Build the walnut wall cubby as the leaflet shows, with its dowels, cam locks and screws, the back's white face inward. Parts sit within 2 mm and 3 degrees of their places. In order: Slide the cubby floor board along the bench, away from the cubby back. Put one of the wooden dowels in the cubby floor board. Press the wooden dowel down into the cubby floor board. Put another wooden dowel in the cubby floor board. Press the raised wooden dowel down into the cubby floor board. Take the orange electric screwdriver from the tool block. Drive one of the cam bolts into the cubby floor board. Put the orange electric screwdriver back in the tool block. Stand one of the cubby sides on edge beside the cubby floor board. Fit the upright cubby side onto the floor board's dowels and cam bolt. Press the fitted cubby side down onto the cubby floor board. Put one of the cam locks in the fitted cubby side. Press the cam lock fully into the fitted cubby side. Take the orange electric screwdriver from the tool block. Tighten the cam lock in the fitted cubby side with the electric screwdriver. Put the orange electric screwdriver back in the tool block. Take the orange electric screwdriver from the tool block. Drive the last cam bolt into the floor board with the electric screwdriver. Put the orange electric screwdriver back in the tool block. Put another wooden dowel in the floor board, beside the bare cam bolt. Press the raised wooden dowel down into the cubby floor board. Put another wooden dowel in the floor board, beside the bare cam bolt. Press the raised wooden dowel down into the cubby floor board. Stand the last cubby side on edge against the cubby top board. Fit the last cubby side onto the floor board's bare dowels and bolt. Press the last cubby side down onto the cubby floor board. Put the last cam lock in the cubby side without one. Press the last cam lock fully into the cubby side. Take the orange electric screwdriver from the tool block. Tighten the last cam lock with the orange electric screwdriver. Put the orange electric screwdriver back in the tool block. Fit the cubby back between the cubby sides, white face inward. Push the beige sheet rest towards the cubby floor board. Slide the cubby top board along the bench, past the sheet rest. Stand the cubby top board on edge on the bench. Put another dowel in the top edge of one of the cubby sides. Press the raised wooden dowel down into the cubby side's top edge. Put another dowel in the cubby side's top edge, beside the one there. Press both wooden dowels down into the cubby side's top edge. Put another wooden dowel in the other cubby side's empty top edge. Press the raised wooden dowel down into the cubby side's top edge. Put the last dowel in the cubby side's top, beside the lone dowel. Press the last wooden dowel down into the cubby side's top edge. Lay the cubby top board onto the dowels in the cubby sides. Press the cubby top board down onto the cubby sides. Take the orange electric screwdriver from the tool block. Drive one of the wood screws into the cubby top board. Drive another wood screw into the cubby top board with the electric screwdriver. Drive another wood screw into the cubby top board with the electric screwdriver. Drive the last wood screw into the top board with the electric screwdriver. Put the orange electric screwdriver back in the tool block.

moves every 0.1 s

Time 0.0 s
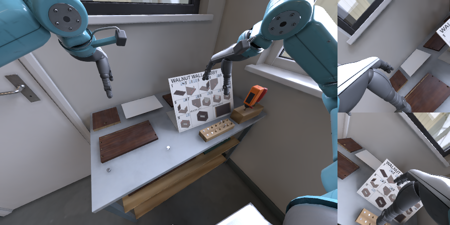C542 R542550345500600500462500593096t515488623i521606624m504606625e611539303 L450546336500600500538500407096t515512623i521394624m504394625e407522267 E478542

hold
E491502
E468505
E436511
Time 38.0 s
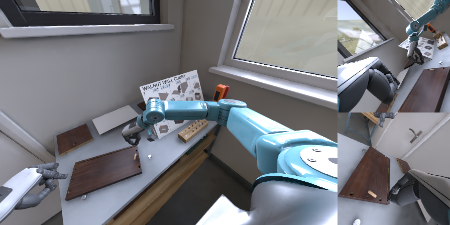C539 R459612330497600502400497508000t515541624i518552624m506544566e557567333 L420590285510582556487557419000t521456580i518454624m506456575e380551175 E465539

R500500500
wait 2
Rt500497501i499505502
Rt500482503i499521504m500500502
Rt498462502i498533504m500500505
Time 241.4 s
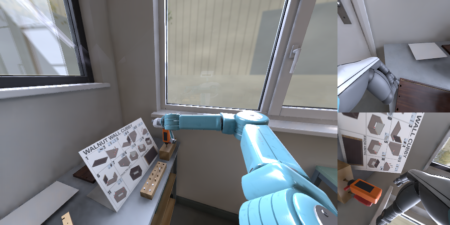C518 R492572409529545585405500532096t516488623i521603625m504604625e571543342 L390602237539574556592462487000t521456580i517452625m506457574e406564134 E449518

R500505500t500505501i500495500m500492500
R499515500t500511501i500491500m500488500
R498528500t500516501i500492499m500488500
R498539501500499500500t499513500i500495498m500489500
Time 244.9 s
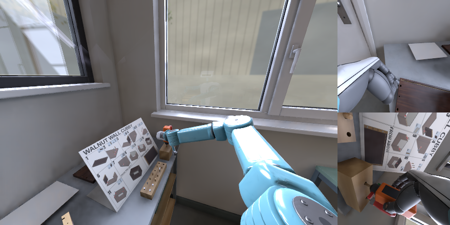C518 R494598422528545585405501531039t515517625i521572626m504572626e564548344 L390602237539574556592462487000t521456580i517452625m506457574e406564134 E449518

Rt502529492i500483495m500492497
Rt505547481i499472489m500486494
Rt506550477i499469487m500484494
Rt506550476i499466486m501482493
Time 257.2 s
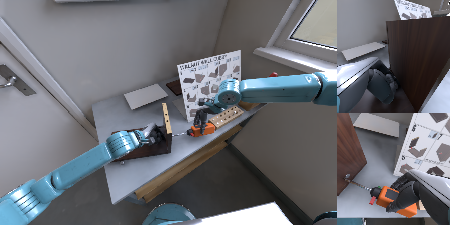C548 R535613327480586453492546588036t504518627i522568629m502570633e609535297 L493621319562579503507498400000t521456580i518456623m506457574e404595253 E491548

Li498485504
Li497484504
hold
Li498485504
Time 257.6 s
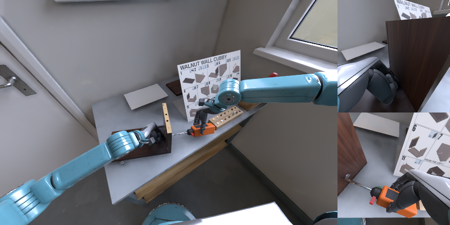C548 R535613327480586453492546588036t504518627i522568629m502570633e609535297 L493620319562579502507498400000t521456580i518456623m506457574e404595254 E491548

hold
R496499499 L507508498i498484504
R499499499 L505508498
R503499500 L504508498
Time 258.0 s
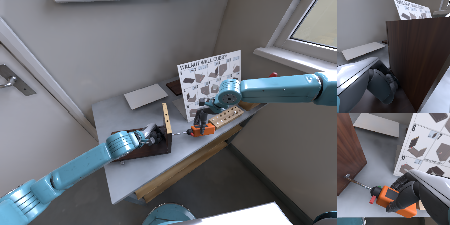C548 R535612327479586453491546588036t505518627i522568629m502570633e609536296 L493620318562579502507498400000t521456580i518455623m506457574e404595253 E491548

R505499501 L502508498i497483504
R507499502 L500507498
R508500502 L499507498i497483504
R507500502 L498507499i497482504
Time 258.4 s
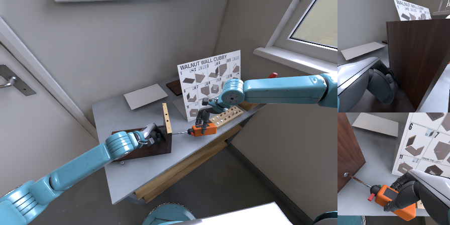C548 R538612327479586453491546588037t510517628i522569629m503569632e611536295 L493620318563578502506498400000t521456580i517453624m506457574e403595253 E491548

hold
hold
Li498485503
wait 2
Li497486503
hold
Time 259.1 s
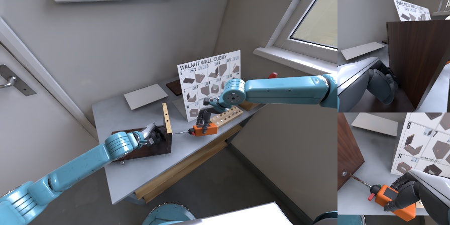C548 R538612328479586453491546588037t511517628i522569629m503569632e612536294 L493620317563578502506498400000t521456580i517451625m506457574e403595253 E491548

R500500502
Li498487503
hold
hold
Li498488503
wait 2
R499500500500500499500 Li497488503
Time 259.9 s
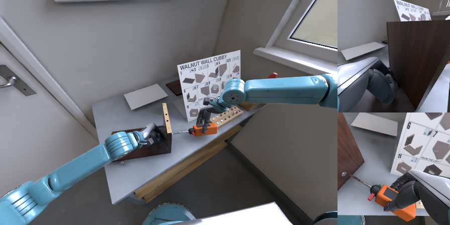C548 R538612328479586453491546588037t511517628i522569629m503569632e612536294 L493620318563578502506498400000t521456580i517451625m506457574e403595253 E491548

R497500500500499498500
R496500500500498498500
R496500500500498498500 Li498489503
R496500500500498499500
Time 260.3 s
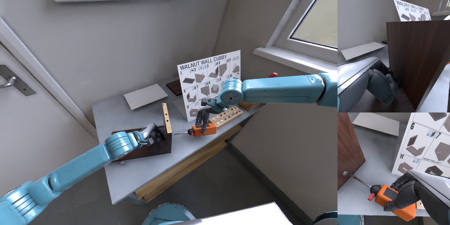C548 R537613327482586453490546588037t511517628i522569629m503569632e610536296 L493620318563578502506498400000t521456580i517451625m506457574e403595253 E491548

R495499500500499499500e495497504
Re496496503
hold
hold
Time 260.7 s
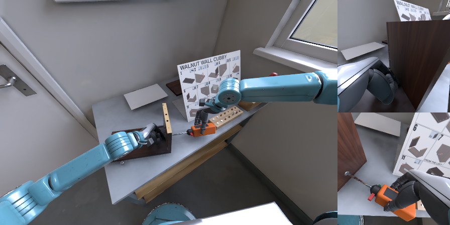C548 R536613327483586453490546588037t511517628i522569629m503569632e609535297 L493620318563578502506498400000t521456580i517452625m506457574e403595253 E491548

hold
Li497489503
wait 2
R499500500
R498500499
R497500499
R496500500
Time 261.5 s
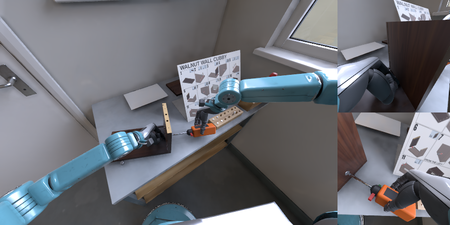C548 R536613327483587453490546588037t510517627i522569629m503569632e608535297 L493620318563578502506498400000t521456580i517452625m506457574e403595253 E491548

hold
hold
hold
hold
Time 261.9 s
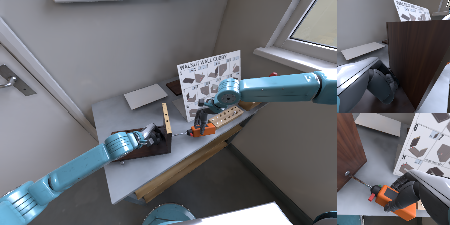C548 R536613327483587453490546588037t509517627i522569629m503569632e608535297 L493620318563578502506498400000t521456580i517452625m506457574e403595253 E491548

hold
hold
hold
hold
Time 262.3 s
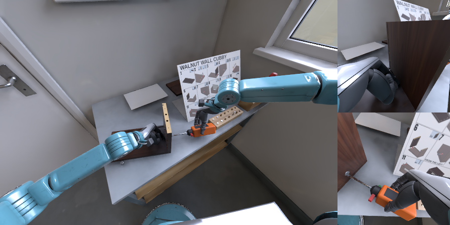C548 R536613327483587453490546588037t509517627i522569629m503569632e608535297 L493620318563578502506498400000t521456580i517452625m506457574e403595253 E491548

hold
Li498489502
hold
hold
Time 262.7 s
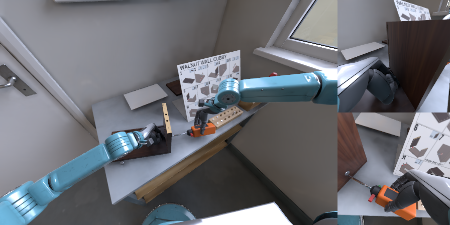C548 R536613327483587453490546588037t508517627i522569629m503569632e608535297 L493620318563578502506498400000t521456580i517452624m506457574e403595253 E491548

hold
hold
hold
hold
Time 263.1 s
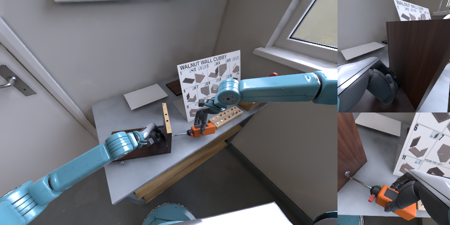C548 R536613327483587453490546588037t508517627i522569629m503569632e608535297 L493620318563578502506498400000t521456580i517453624m506457574e403595253 E491548

hold
Li497488503
hold
hold
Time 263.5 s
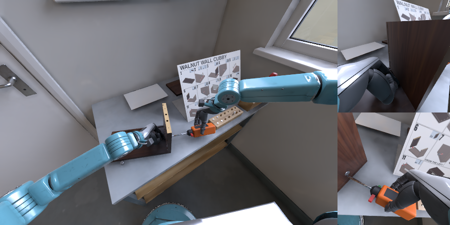C548 R536613327483587453490546588037t508517627i522569629m503569632e608535297 L493620318563578502506498400000t521456580i517452625m506457574e403595253 E491548

hold
Li498489502
Li498490502
Li498489503
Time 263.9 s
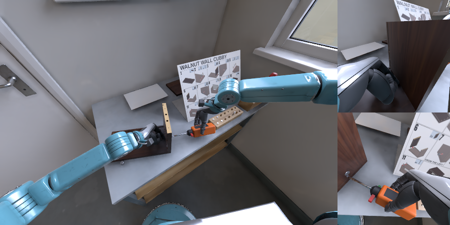C548 R536613327483587453490546588037t508517627i522569629m503569632e608535297 L493620318563578502506498400000t521456580i517451624m506457574e403595253 E491548

Li498490503
Li498490503
Li498491502
hold
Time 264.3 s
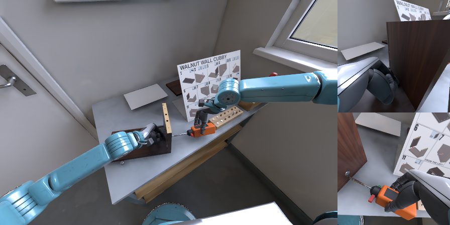C548 R536613327483587453490546588037t508517627i522569629m503569632e608535297 L493620318563578502506498400000t521456580i517451624m506457574e403595253 E491548

Li498492502
Li498494502
Li499495502
Li499496502
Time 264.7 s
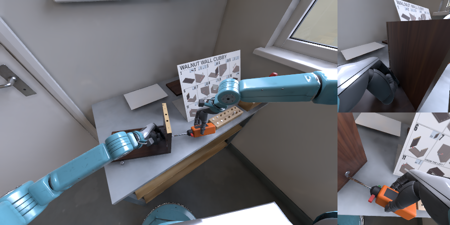C548 R536613327483587453490546588037t508517627i522569629m503569632e608535297 L493620318563578502506498400000t521456580i517452624m506457574e403595253 E491548

Li499497501
Li499498501
Li499499500
hold
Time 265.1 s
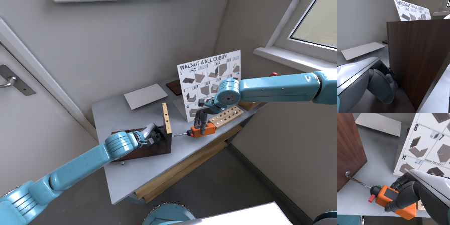C548 R536613327483587453490546588037t508517627i522569629m503569632e608535297 L493620318563578502506498400000t521456580i517453624m506457574e403595253 E491548

Li500501500
R499499500
R502499500
R502499500 Li500499500
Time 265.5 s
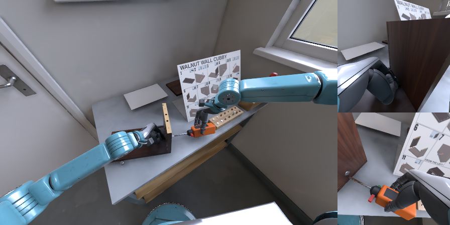C548 R536613327483586453490546588037t509517627i522569629m503569632e609535297 L493620318563578502506498400000t521456580i518454624m506457574e403595253 E491548

hold
hold
Li499498500
Li499498500
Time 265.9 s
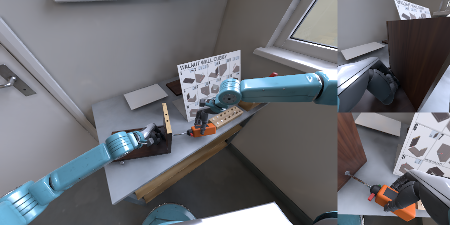C548 R536613327483586453490546588037t511517628i522569629m503569632e609535296 L493621318563578502506498400000t521457580i518455623m506457574e403595253 E491548

Li499497500
hold
Li499497501
Li499496501
hold
Li499495501
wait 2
R500498501 Li498494501
R500497501
hold
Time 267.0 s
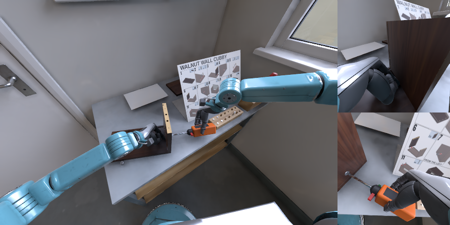C548 R536612327483586453490546588037t511517628i522569629m503569632e609535296 L493620318563578502506498400000t521457580i518455624m506457574e403595253 E491548

Li498494502
Li498493502
hold
Li498492502
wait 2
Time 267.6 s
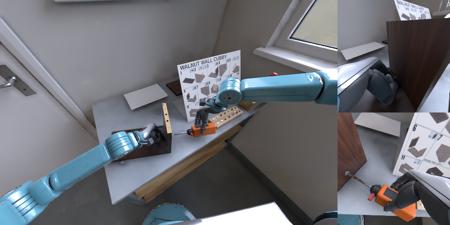C548 R536612327483586453490546588037t511517628i522569629m503569632e609535296 L493620318563578502506498400000t521456580i517454624m506457574e403595253 E491548

hold
Li498491502
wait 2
R499499500 Li498490503
R498499499
hold
Li498490503
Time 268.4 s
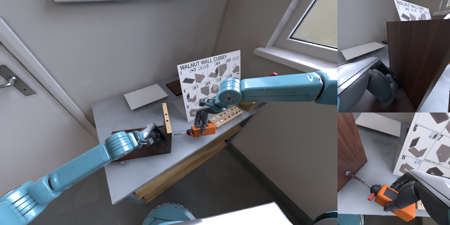C548 R536612327483586453490546588037t511517628i522569629m503569632e609535297 L493620318563578502506498400000t521456580i517453624m506457574e403595253 E491548

hold
R500499501
hold
hold
Li497490502
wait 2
R499500501 L499509500i497489503
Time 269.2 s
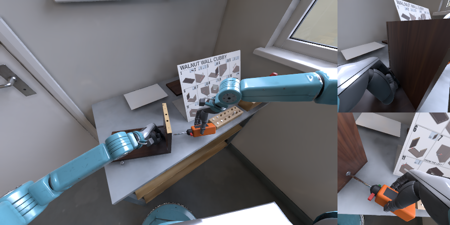C548 R536612327483586453490546588037t511517628i522569629m503569632e609535297 L493620318563578502506498400000t521456580i517453624m506457574e403595253 E491548

R498500500
R497500500
R497499500
R496499500 L501510500
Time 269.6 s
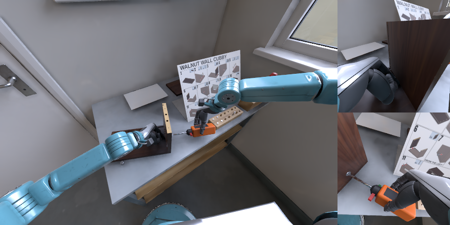C548 R535612327483587453490546588037t510517627i522569629m503569632e608535297 L493620318563578502506498400000t521456580i517453624m506457574e403595253 E491548

R495499500 L502510500
R495499500 L503509499
R494499499 L504509499i497487503
R493499499 L505509499i497486503
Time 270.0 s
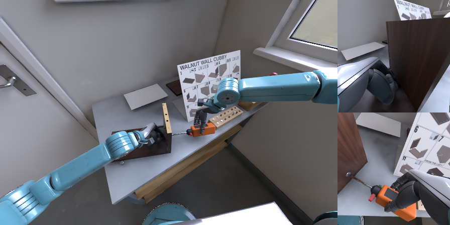C548 R535612327484587453491546588037t508517627i522569629m502569632e608535297 L493620318562578502507498400000t521456580i518455624m506457574e404595253 E491548

R493499498 L506509499
R492499498 L506509499i497486504e504502503
R492500498 L507509499
Li497484504
